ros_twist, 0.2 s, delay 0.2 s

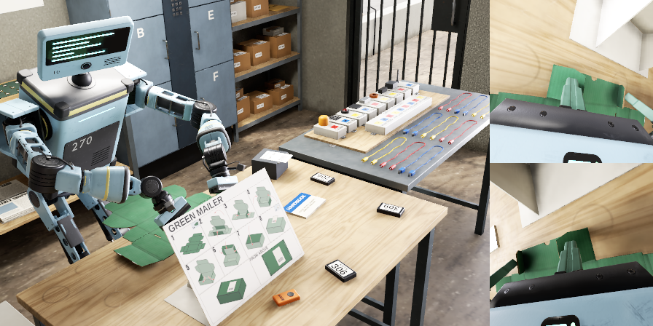R 689 -112 52, 58 21 -79, -11 -94 -33, 0. L 704 73 52, 54 -34 -77, -9 -93 35, 0. Base. Camera 1739 -1176 1021, -55 71 -44, 81 59 -5

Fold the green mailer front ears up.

right_twist: {linear: {x: 0.001, y: 0.019, z: -0.040}, angular: {x: 0.08, y: 0.00, z: -0.02}}
right_gripper: {position: 0.000}
left_twist: {linear: {x: -0.004, y: -0.021, z: -0.041}, angular: {x: -0.07, y: 0.01, z: 0.00}}
left_gripper: {position: 0.000}
cmd_vel: {linear: {x: 0.000, y: 0.000}, angular: {z: 0.00}}
